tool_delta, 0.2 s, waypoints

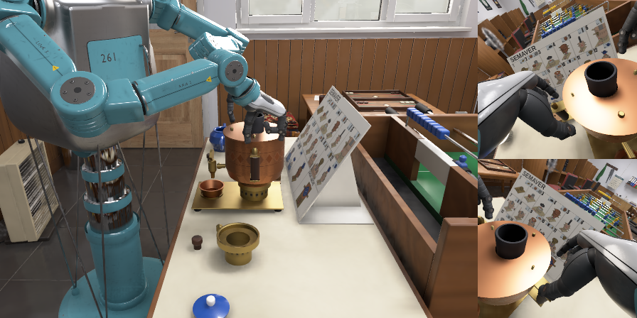R 59 309 846, -7 96 27, 98 1 21, 46, tips 15 5 124, 15 89 125, 6 44 73. L 16 311 1027, 4 97 -24, -98 -1 -22, 42, tips 15 -8 125, 15 -86 126, 6 -44 70. Base. Camera 529, 0 40 92, 100 1 0

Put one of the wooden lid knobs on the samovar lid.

R491496465497495504501t500499500i500501500m500500501 L497500482500500500505t500503500i500497500m500500505
